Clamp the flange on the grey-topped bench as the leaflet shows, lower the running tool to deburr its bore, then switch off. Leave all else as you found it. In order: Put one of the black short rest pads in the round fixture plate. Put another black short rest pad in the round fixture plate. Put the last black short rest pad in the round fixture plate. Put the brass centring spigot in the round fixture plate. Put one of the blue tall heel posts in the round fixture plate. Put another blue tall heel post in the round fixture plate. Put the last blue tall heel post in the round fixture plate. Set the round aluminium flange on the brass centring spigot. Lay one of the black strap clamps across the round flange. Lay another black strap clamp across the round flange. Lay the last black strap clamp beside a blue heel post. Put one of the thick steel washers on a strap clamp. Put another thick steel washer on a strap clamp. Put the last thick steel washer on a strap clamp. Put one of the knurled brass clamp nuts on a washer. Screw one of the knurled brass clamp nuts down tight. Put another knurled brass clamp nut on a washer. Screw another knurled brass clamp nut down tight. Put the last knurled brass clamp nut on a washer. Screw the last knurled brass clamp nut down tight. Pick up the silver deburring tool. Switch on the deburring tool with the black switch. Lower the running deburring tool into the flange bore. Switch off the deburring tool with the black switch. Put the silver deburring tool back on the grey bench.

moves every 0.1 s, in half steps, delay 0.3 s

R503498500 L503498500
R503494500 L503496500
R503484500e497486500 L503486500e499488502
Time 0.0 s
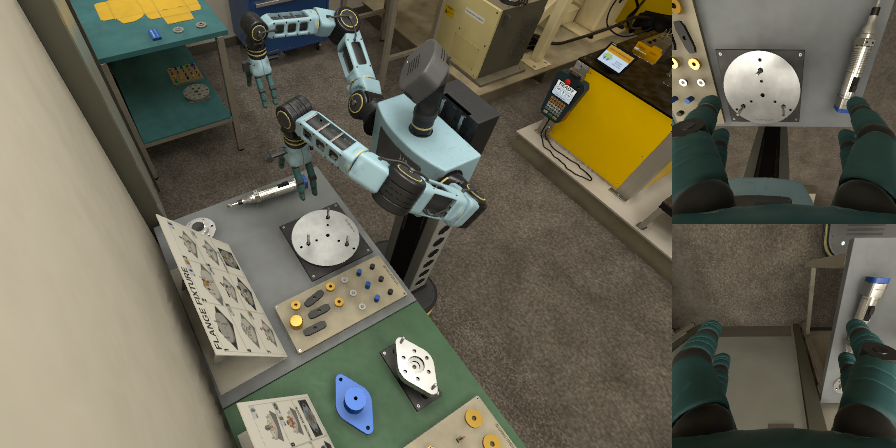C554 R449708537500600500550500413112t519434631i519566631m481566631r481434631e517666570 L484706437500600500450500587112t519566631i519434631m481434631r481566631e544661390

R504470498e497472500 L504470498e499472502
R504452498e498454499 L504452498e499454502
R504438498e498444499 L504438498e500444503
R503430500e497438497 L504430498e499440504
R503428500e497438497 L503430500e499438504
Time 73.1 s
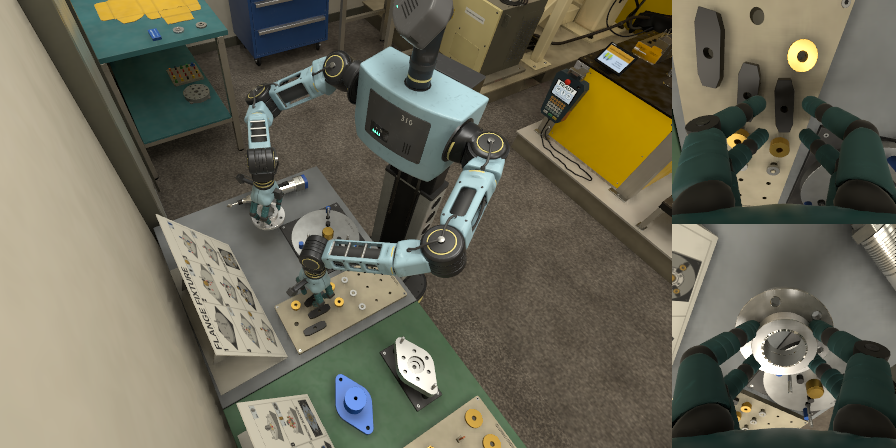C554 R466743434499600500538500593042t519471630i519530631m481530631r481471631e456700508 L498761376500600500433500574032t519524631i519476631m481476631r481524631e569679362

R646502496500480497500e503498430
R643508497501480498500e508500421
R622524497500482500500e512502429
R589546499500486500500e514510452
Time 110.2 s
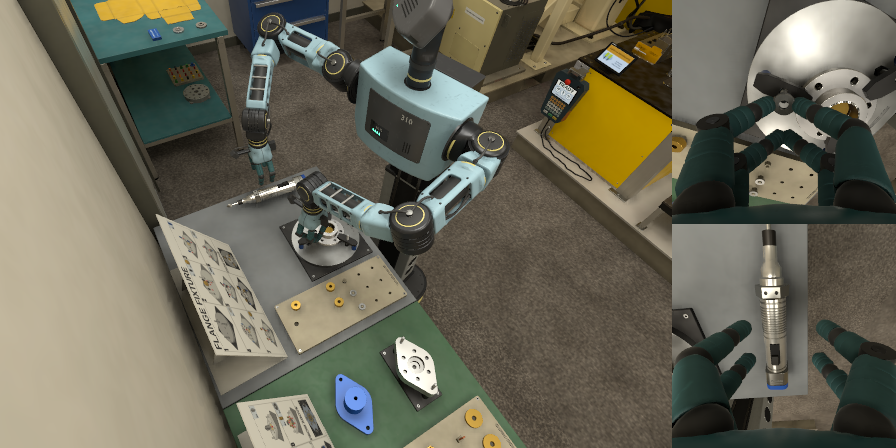C554 R452746479500600500458500591059t519462631i519538631m481537631r481462631e464664550 L496752421500600500562500579013t518514629i519485630m481495629r481505629e552675374

L503502500
L504502498
L504506498
L504508498
L503510500t500480491i500535478
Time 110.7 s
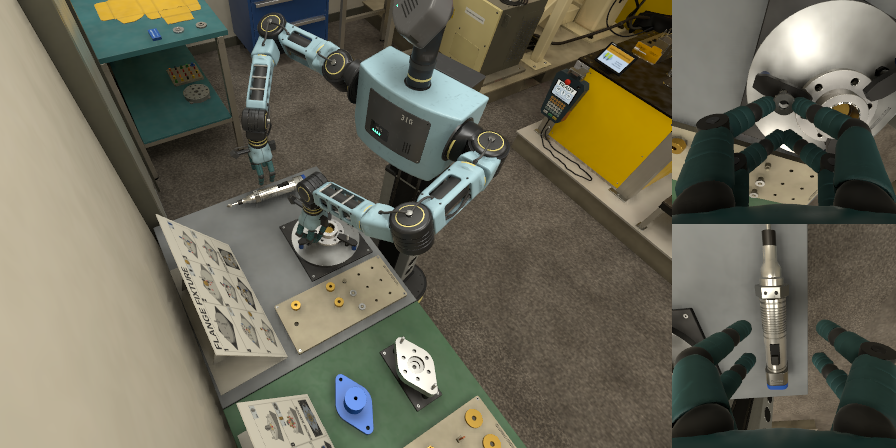C554 R452746479500600500458500591059t519462631i519538631m481537631r481462631e464664550 L496753421500600500562500579013t518514629i519485630m481495629r481505629e552675374

L503510500
hold
hold
hold
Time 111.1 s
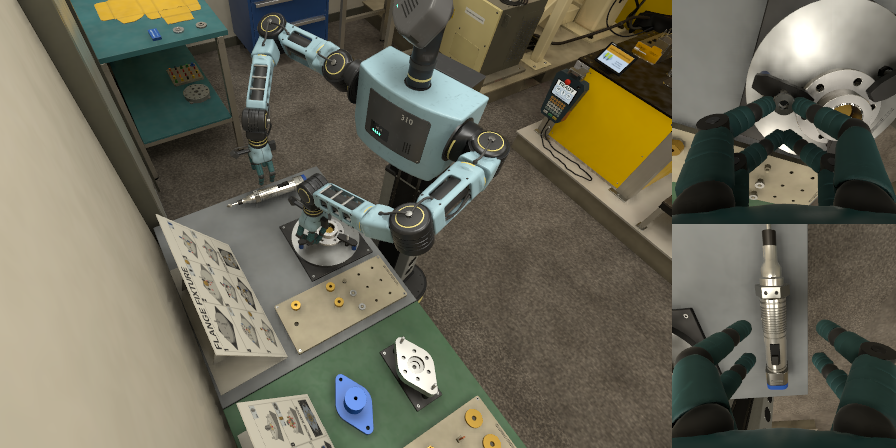C554 R452746479500600500458500591059t519462631i519538631m481537631r481462631e464664550 L496754421500600500562500579013t518515629i519486630m481495629r481505629e552676374

hold
L502504501t500489496i500519491m500515491r500485491
L502510501t500500499i500499500m500501500r500501500
L503514500t500502500i500498500m500498500r500502500
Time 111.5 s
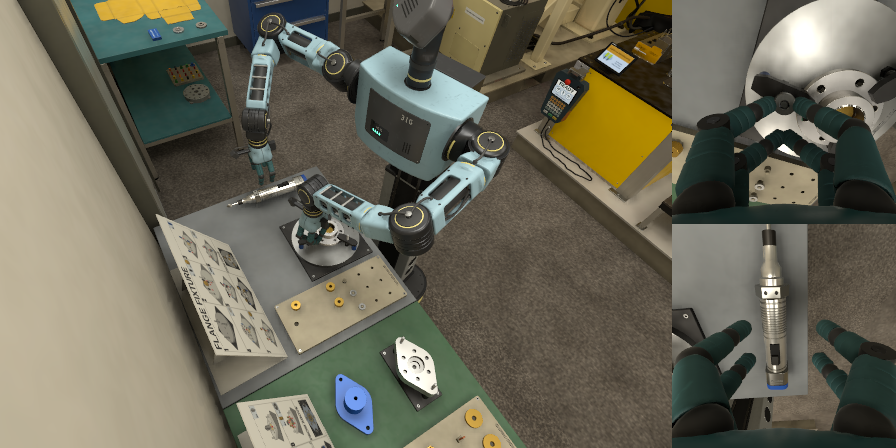C554 R452746479500600500458500591059t519462631i519538631m481537631r481462631e464664550 L496755421500600500562500579013t518515629i519486630m481495629r481505629e552676374

L503516500t500504500i500496500m500496500r500504500
Lt500509501i500492500m500486501r500513501
L503502500t500510501i500491500m500486501r500514501
L507466498500496500500t500505501i500494501m500487502r500513502
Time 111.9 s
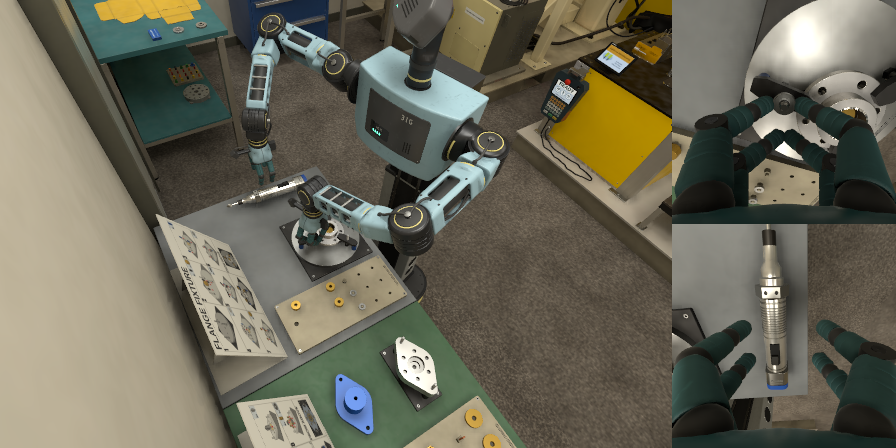C554 R452746479500600500458500591059t519462631i519538631m481537631r481462631e464664550 L496757421500600500562500579018t518517630i519483630m481493629r481508629e552677374

L512434492500490500500t500500501m500492501r500508501
L531424469502480501500
L554436444500470500500r500503500
L575460419501460498500
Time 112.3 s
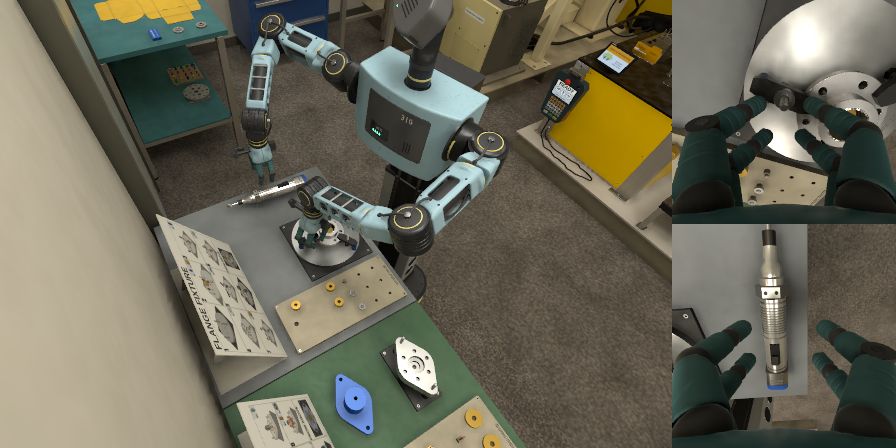C554 R451746479500600500458500591059t519462631i519538631m481537631r481462631e464664550 L496754420500600500561500580033t518525631i519476631m481479631r481521631e553676373

L588478407501456498500m500499500
L594490399501454498500e608476436
L596496397500452500500e614480444
L596500397500452497500
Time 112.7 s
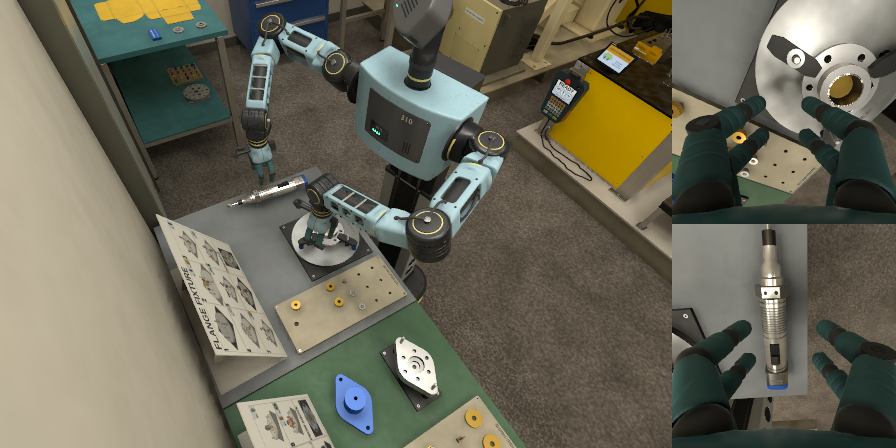C554 R452746479500600500458500591059t519462631i519538631m481537631r481462631e464664550 L503746412499600500548500587032t518524631i519475631m481477631r481524631e559671367

L596504397500452497500
L593518400500452497500
L588536407498452499500
L570564428498454499500
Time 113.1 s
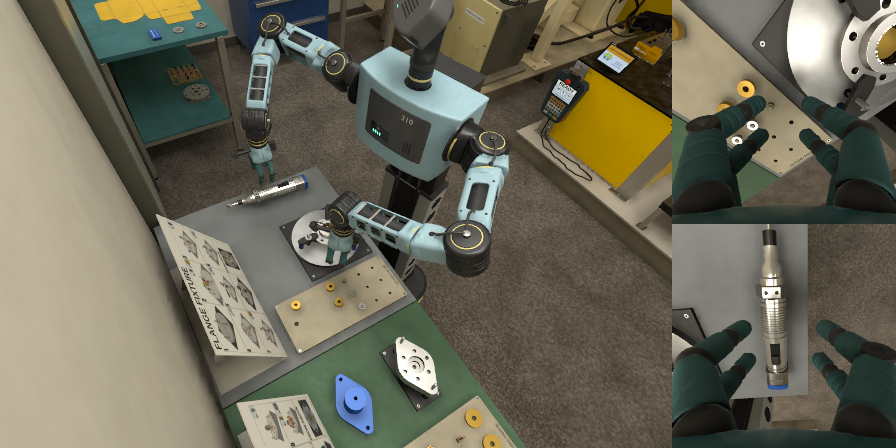C554 R452746479500600500458500591059t519462631i519538631m481537631r481462631e464664550 L519745395499600500523500597032t518524631i519475631m481476631r481524631e582668356

L551586451498456499500
L532594474498466499500
L517588488500476500500
L508572496500486500500
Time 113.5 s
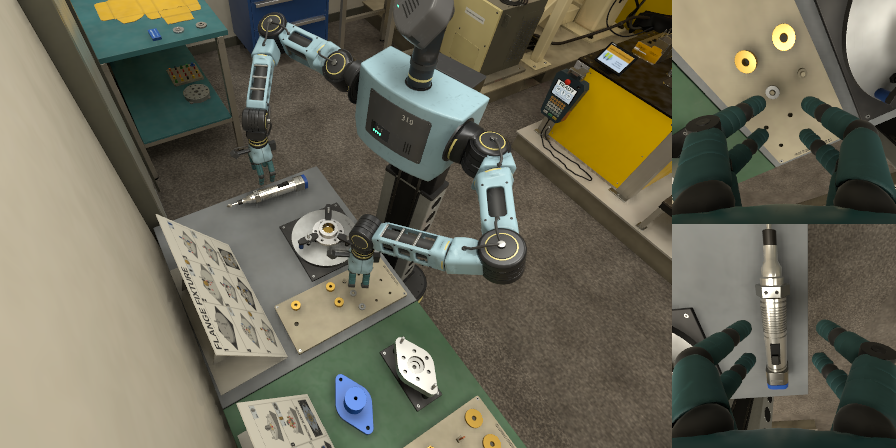C554 R452746479500600500458500591059t519462631i519538631m481537631r481462631e464664550 L530753383499600500498500600032t518524631i519475631m481476631r481524631e596671354

L506556499
L504536501
hold
hold
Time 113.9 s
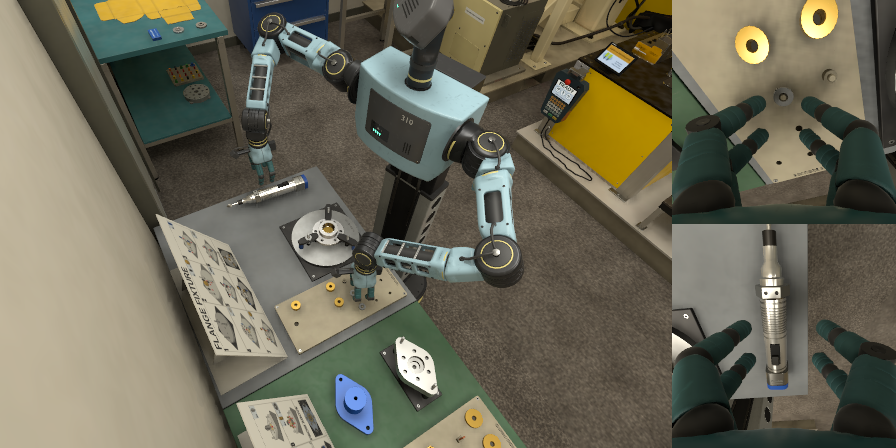C554 R452746479500600500458500591059t519462631i519538631m481537631r481462631e464664550 L532766381500600500487500599032t518524631i519475631m481476631r481524631e595676354

hold
Lt500501500
Li500501500
Lt500495500i500505500m500504500r500496500
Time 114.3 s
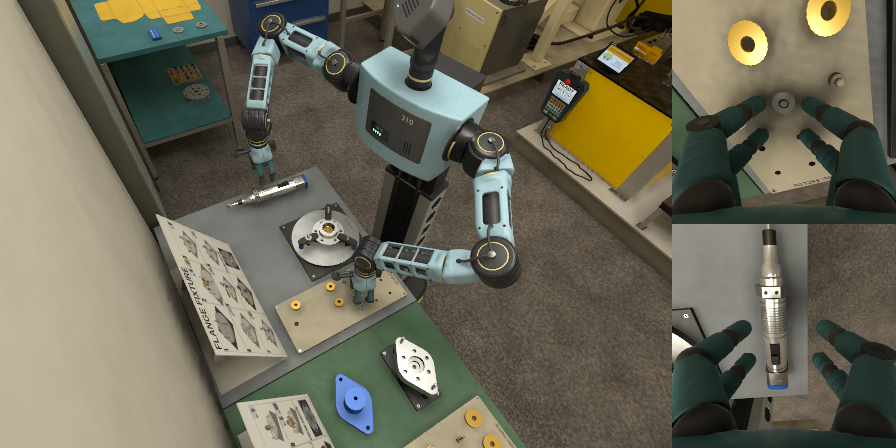C554 R452746479500600500458500591059t519462631i519538631m481537631r481462631e464664550 L532768381500600500487500599032t518524631i519476631m481476631r481524631e595678355

L500502500
Li500505500m500504500r500496500
Lt500495500i500505500m500504500r500496500
Lt500495500i500505500m500504500r500496500
Lt500495500i500505500m500504500r500496500
Lt500495500i500505500m500504500r500496500
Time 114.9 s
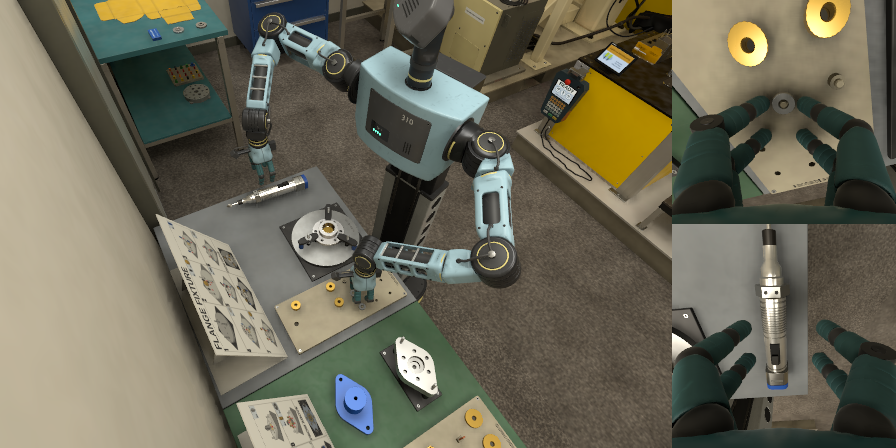C554 R452746479500600500458500591059t519462631i519538631m481537631r481462631e464664550 L532768381500600500487500599023t518519631i519480631m481480631r481520631e595678355

Lt500499500i500501500m500504501r500496501
L503502500m500504500r500496500
Lm500504500r500496500
Lm500505500r500495500
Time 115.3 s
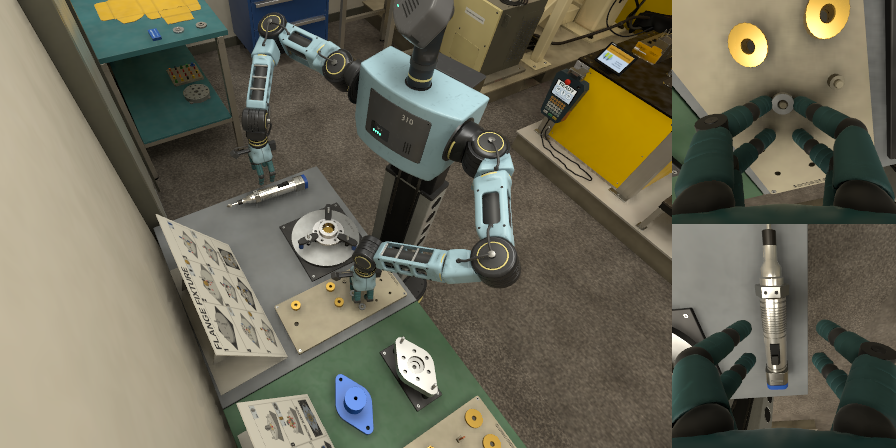C554 R452746479500600500458500591059t519462631i519538631m481537631r481462631e464664550 L532768381500600500487500599017t518515632i519482632m481484631r481516631e595678355

Lm500505500r500495500
Lm500505500r500495500
Lm500505500r500495500
Lm500505500r500495500
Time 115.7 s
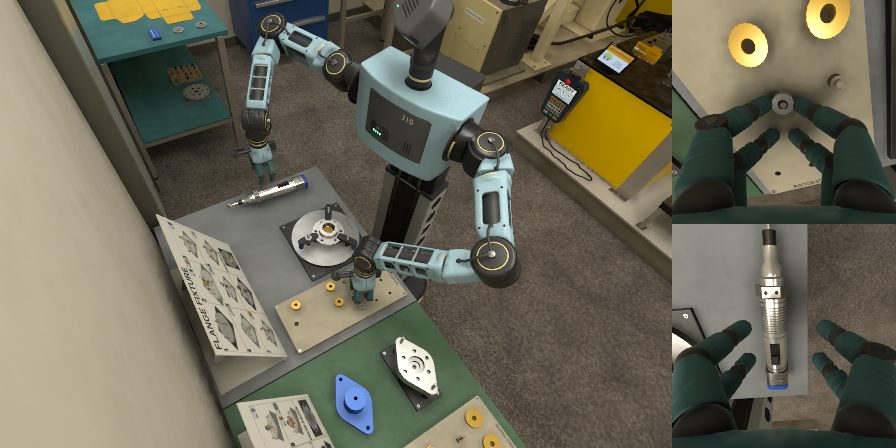C554 R452746479500600500458500591059t519462631i519538631m481537631r481462631e464664550 L532768381500600500487500599017t518515631i519482631m481490631r481511631e595678355

Lt500494498i500508497m500506497r500493497
Lt500485493i500523490m500519489r500481489
Lt500477488i500534481m500530478r500470478
L503498500t500476487i500536478m500532476r500468476
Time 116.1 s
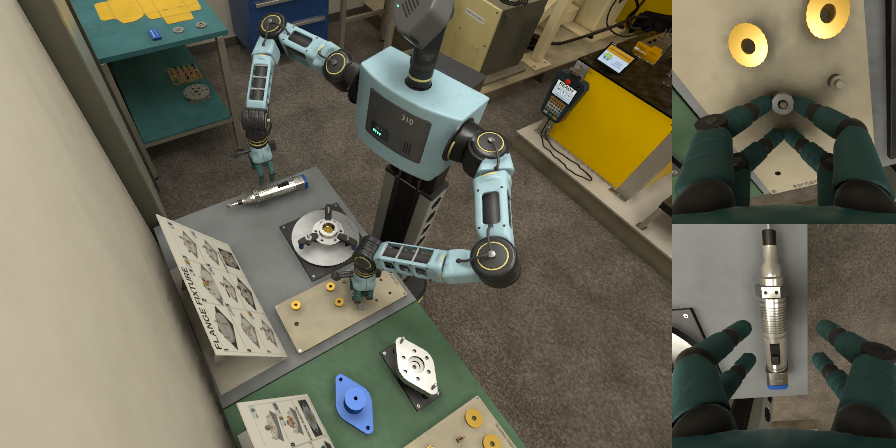C554 R452746479500600500458500591059t519462631i519538631m481537631r481462631e464664550 L532768381500600500487500599017t518515631i519482631m481493631r481507631e595678355

L503486500500498500500
L503470500
L502444504500492500500e507472495
L501422511500488500500e511462493
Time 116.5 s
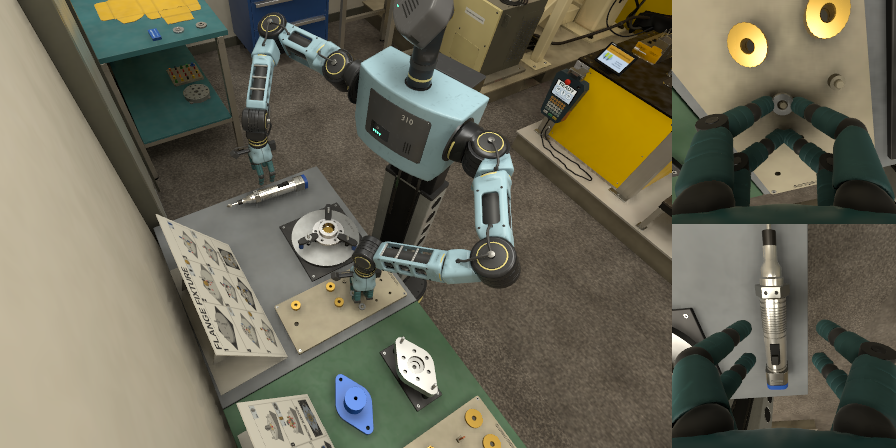C554 R452746479500600500458500591059t519462631i519538631m481537631r481462631e464664550 L532768381500600500487500599013t518513630i519484631m481495630r481505630e595678355

L499404530500482500500
L496398551500478500500
L495414581500476500500
L492440607501474498500
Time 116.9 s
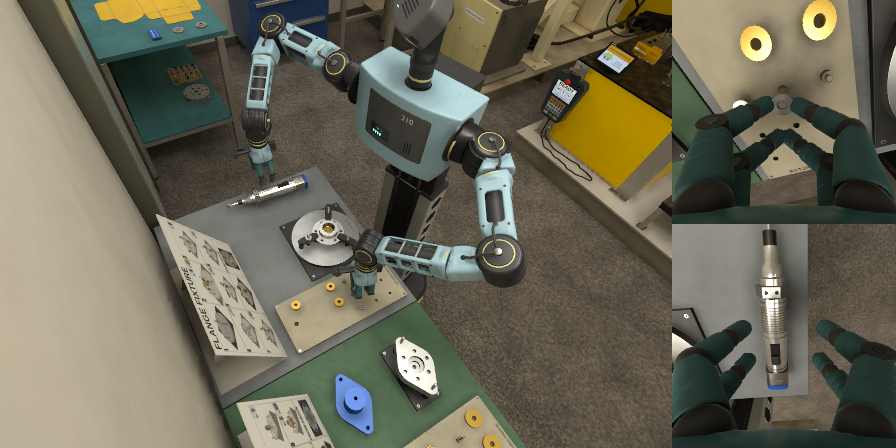C554 R452746479500600500458500591059t519462631i519538631m481537631r481462631e464664550 L532758382500600500482500598013t518513630i519484631m481495630r481505630e596673354

L490466624501474498500
L490484634501474498500
L490494637500474500500
L490500634500476500500e394522534
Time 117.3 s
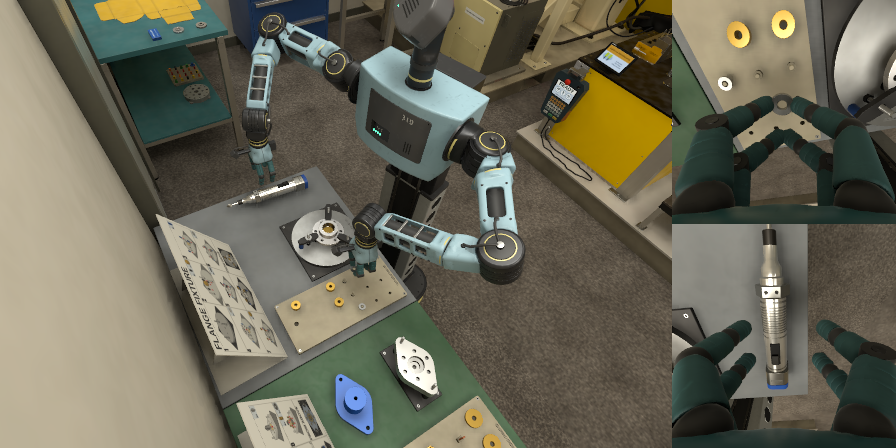C554 R452746479500600500458500591059t519462631i519538631m481537631r481462631e464664550 L530747394500600500470500596013t518513630i519484631m481495630r481505630e594670354

L493512621500478500500
L494522604502480501500
L497534573502484501500
L500540544
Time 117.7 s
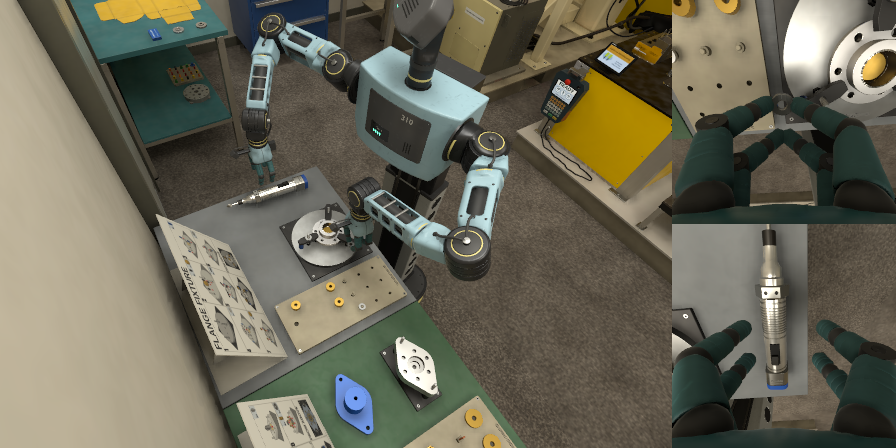C554 R452746479500600500458500591059t519462631i519538631m481537631r481462631e464664550 L528746416500600499457501590013t518513630i519484631m481495630r481505630e575674359

L502532520
hold
L503508503
hold
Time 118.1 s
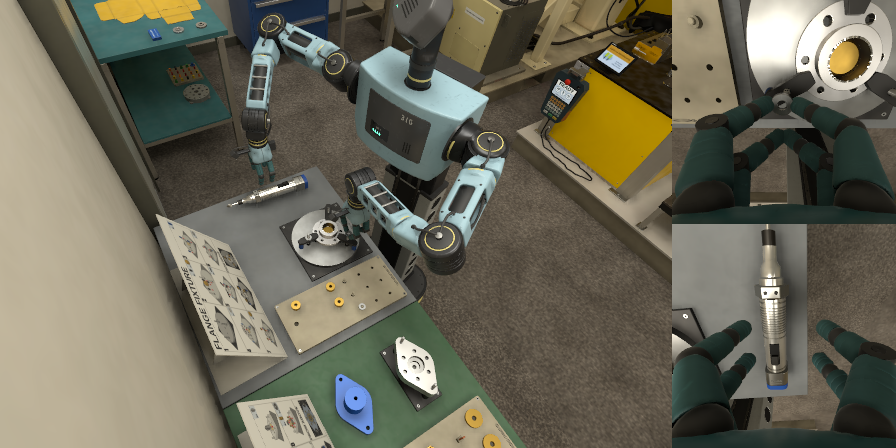C554 R452746479500600500458500591059t519462631i519538631m481537631r481462631e464664550 L527752426500600500451500587013t518513630i519484631m481495630r481505630e567679363

hold
hold
L502502501
hold
L502506501
